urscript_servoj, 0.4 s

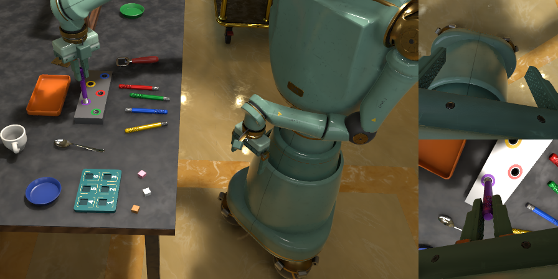R joints 90 36 -81 46 116 -106 129, 627 -385 927, 0 0 -100, -100 -7 0, 13. L joints 11 -3 -52 92 40 -117 91, 284 -23 665, 0 0 -100, 0 -100 0, 110. Torso joints 306. Camera 1046 564 1712, -49 -50 -72, -76 65 7
servoj([1.5696, 0.6366, -1.4216, 0.8094, 2.0300, -1.8566, 2.2602]) # right
rq_move(225) # right
servoj([0.1890, -0.0472, -0.8993, 1.5997, 0.6901, -2.0451, 1.5868]) # left
rq_move(0) # left
set_torso([0.306])

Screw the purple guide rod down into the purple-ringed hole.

servoj([1.5771, 0.6427, -1.4427, 0.8165, 2.0381, -1.8424, 2.5384]) # right
rq_move(199) # right
